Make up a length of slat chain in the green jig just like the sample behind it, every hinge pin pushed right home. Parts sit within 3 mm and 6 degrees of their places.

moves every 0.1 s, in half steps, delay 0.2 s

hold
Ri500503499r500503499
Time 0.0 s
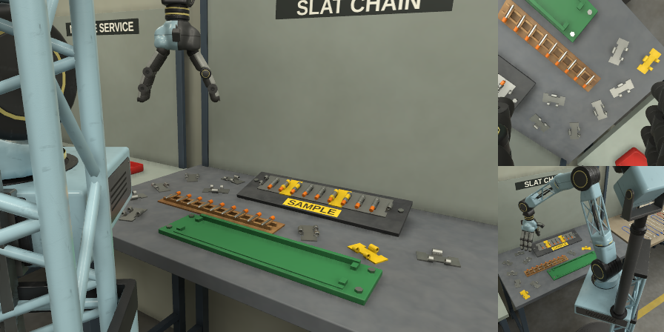C516 R456521494500600500401500489152t500408676i530590678m500590678r470590678e451390396

Ri500513494r500513494
Ri500521490r500521490
Ri500528482r500528482
Ri500521485r500521485
Ri500512490r500512490
hold
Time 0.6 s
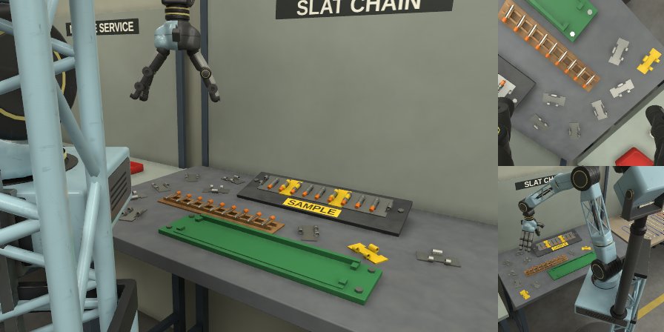C516 R456521494500600500401500489152t500408676i530611668m500590678r470611668e451390396

Ri500508494r500508494
Ri500507494r500507494
R500500500500488507500t500504500m500497500
R503500500497470518500t500507500m500493500
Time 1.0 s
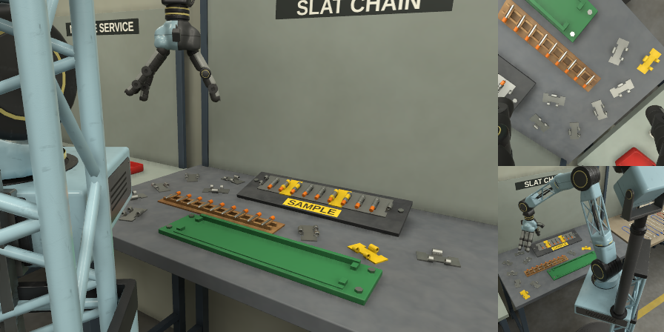C516 R456521494500600500401500489152t500407676i530619662m500590678r470619662e451390396

R506500502494460525500t500510500m500490500
R506502502492456529500t500511500m500489500
R500500503492466521500t500510499m500489499
R500500500t500508499m500489499
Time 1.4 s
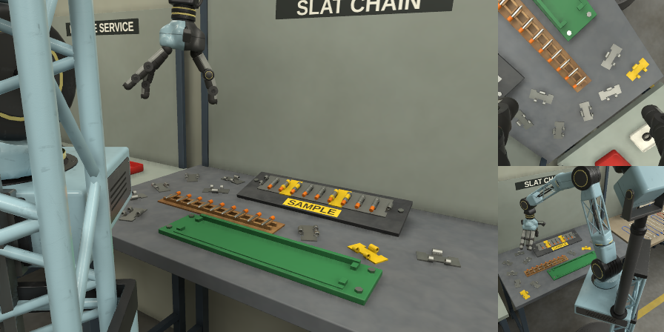C516 R456521493490599497405489472146t500414676i530625657m500583679r470625657e457391397

Rt500507499m500490499
Rt500506500m500490500
Rt500507500m500489500
Rt500507500m500488500 B499500501
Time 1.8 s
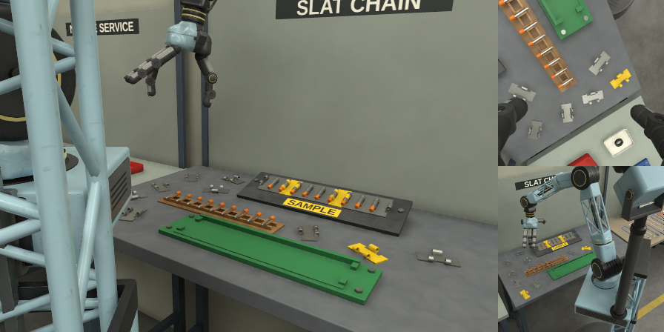C516 R456521494481598491412479458122t500425676i530625657m500569678r470625657e462394400

Rt500508500m500488500 B495500510
Rt500509500m500488500 B487500525
R497498498t500509500m500488498 B481499537
R497498498t500509500m500488492 B482499536
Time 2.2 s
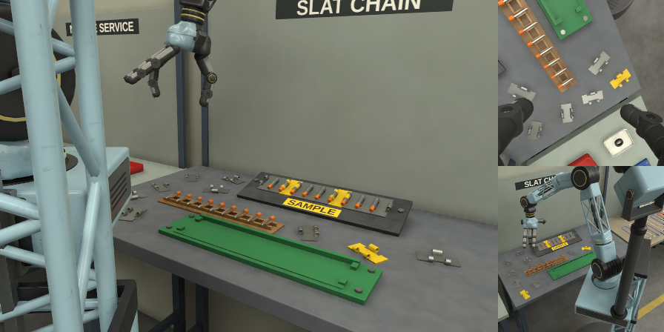C516 R455521493481598491412479458101t500432676i530625657m500556678r470625657e462394400

Rt500509500m500488488 B489500522
Rt500509500m500489485
R505502503t500510500m500490489
Rt500510497m500490494
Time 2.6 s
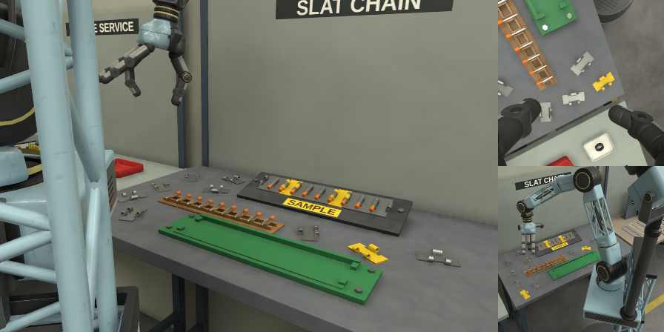C516 R441521487483598489416480450076t500441676i530625657m500541671r470625657e456394396

Rt500511492m500490498
Rt500511487m500490499
Rt500511484
Rt500510488m500495500
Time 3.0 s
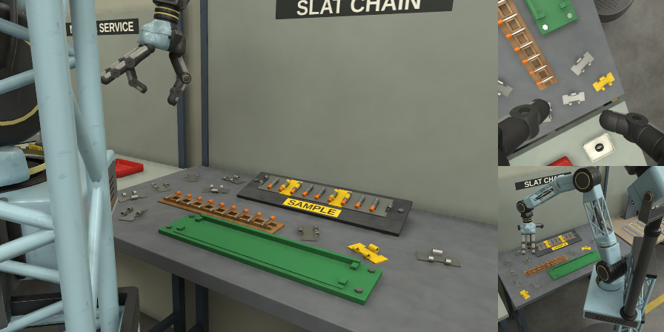C516 R441521488482598489416479450052t500453674i530625657m500528660r470625657e456394396

Rt500509493m500495500
Rt500507498
Rt500506500
Rt500505501
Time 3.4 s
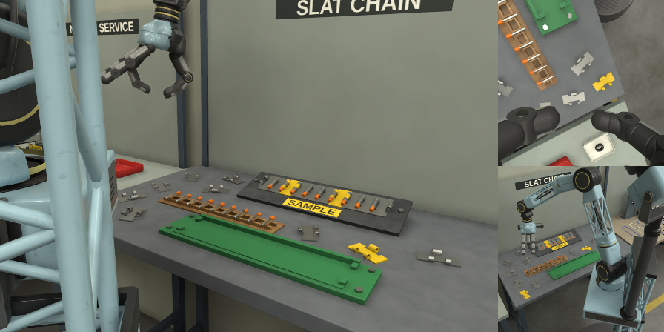C516 R441521488482598489416479450031t500466658i530625657m500521660r470625657e457394396

Rt500507500
Rt500505500
Rt500505500
Rt500505500
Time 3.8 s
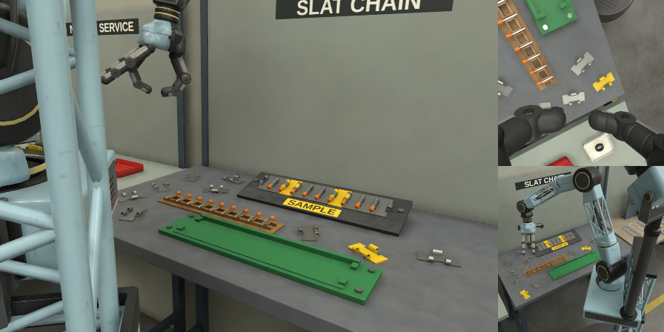C516 R441521488482598489416479450022t500472658i530625657m500518660r470625657e457394396

R500504500t500501499m500497499
R500516500t500500499m500500501e500518500
R500532500t500499500m500500501e498534499
R500546500t500504499i500498501m500495498r500498501e500544500
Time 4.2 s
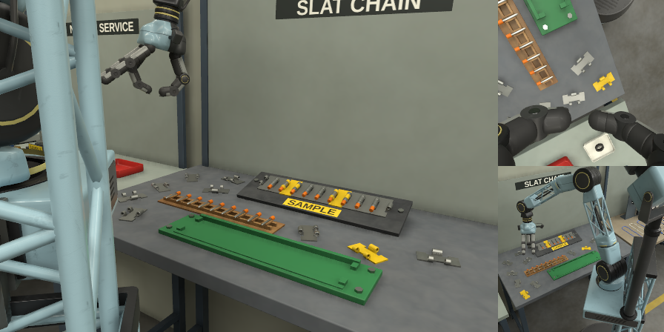C516 R441521488482598489416479450017t500478658i530625657m500518660r470625657e457394396

R500554500t500503501i500500499m500501500r500500499e504546505
R500550500i500501499r500501499e502544504
R500542500e500542500
R498540499e498542499
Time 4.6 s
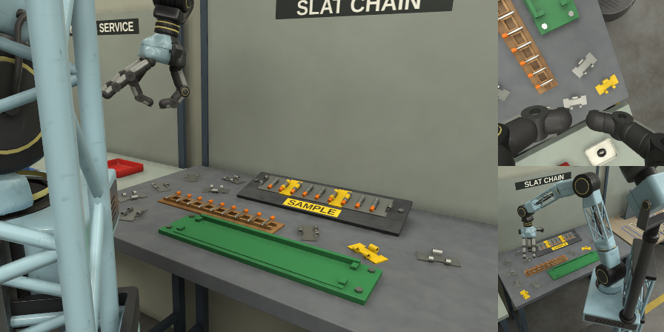C516 R441531488482598489416479450013t500479657i530623658m500515659r470623658e457403396

R501542498e498542499
R502542501e500542500
R500540500e500542500
R500540500e500542500
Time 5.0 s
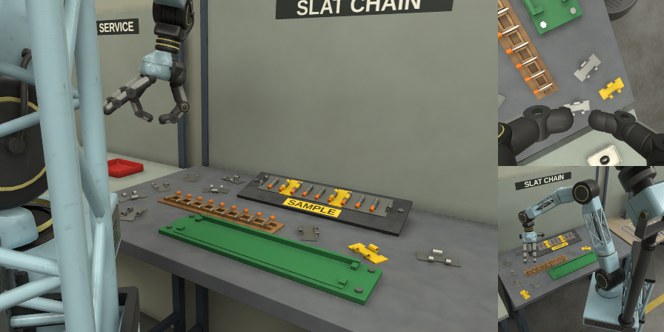C516 R441540488482598489416479450015t500480658i530625656m500518660r470625656e457412396

R500536500e500540497
R500522500e497532493
hold
hold
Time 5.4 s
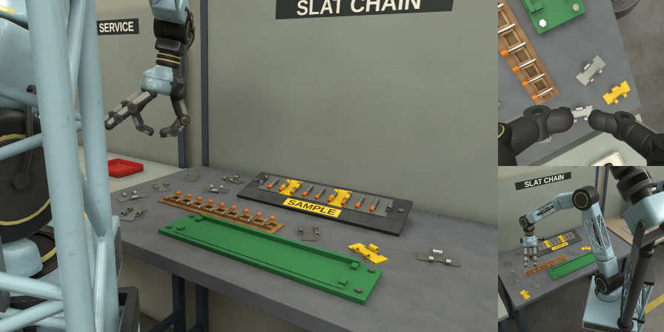C516 R442548488482598489416479450015t500480658i530625657m500518660r470625657e457420396

hold
hold
hold
R498512513
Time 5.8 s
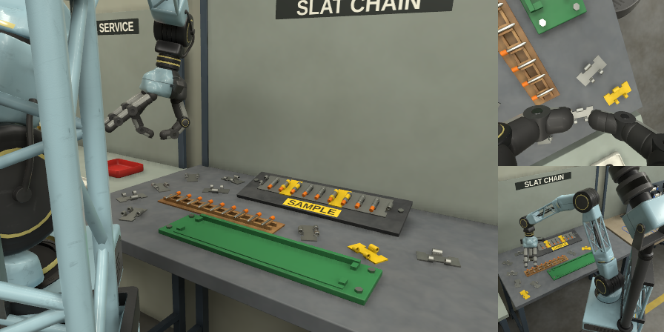C516 R442549488482598489416479450015t500480658i530625657m500518660r470625657e456422396

R497524532
R493544559
R490556576
R488566590
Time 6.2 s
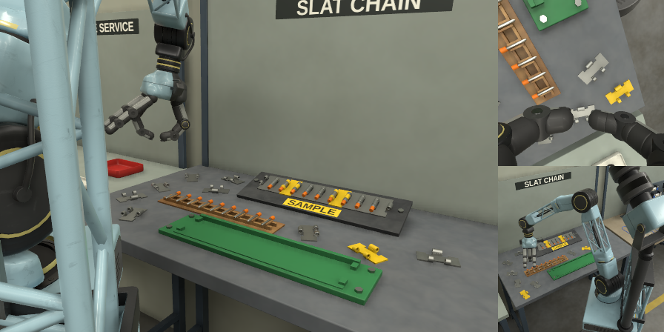C516 R441553492482598489416479450015t500480658i530625657m500518660r470625657e458427403

R489568595
R488570597
R486570596
R488572592
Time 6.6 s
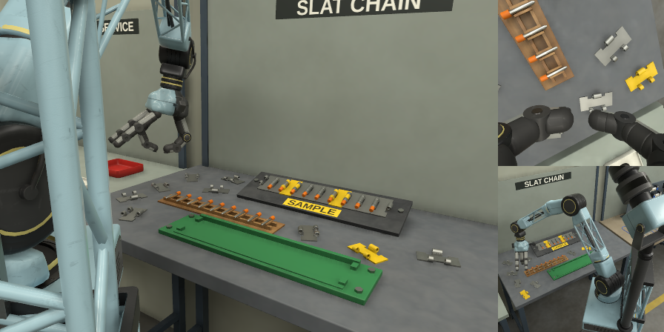C516 R439564509482598488416479450015t500480658i530625657m500518660r470625657e461437418

R489570588
R489566573
R492558556
R497544532
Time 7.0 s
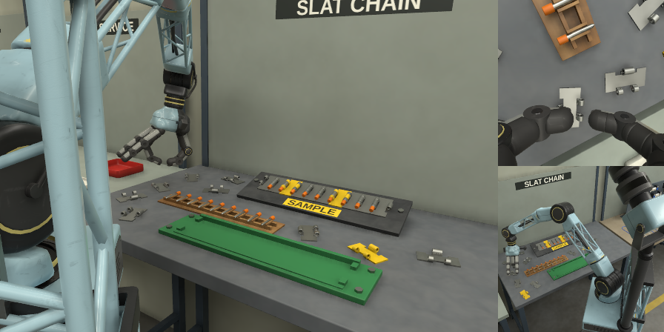C516 R436579528482598488416479450015t500480658i530625657m500518660r470625657e461455436

R500532514
R499516504
hold
hold
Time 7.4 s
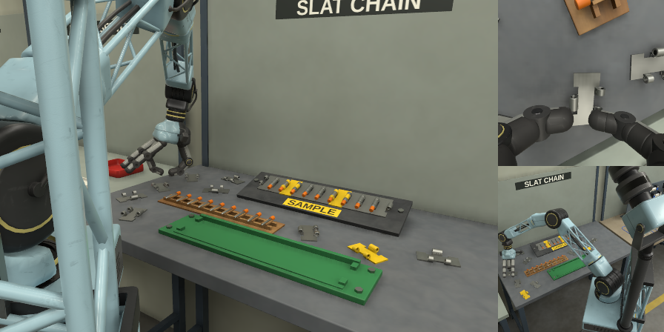C516 R435590537482598489416479450015t500480658i530625657m500518660r470625657e460465444

hold
R500516500
R500530500
R500536500
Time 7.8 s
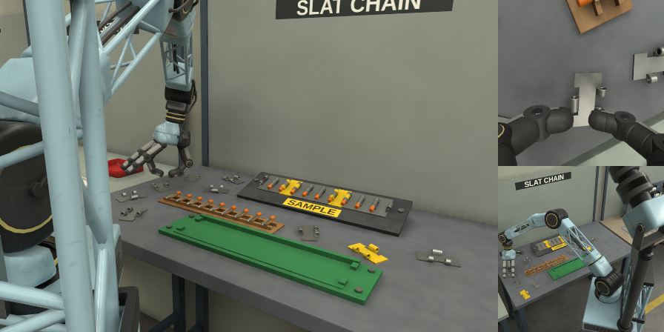C516 R435590537482598489416479450015t500480658i530625657m500518660r470625657e460465444

R499528502
R500516500
hold
hold
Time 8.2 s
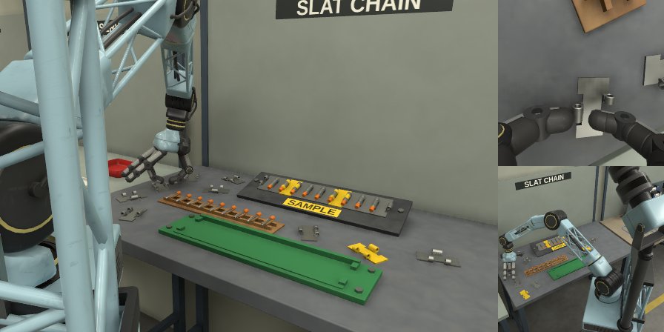C516 R435597537482598489416479450015t500480658i530625657m500518660r470625657e460468446

hold
Rt500502500m500498500
Rt500505500m500495500
hold
Rt500504500m500495500
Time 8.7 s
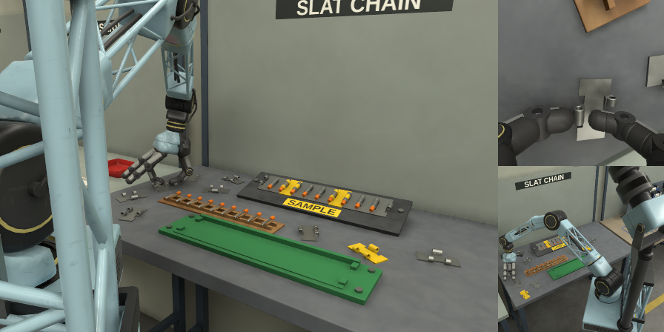C516 R435597537482598489416479450014t500480658i530625657m500517660r470625657e460468446

Rt500504500m500495500
Rt500504500m500495500
Rt500500499m500499499
Rt500505496i500496503m500490494r500496503
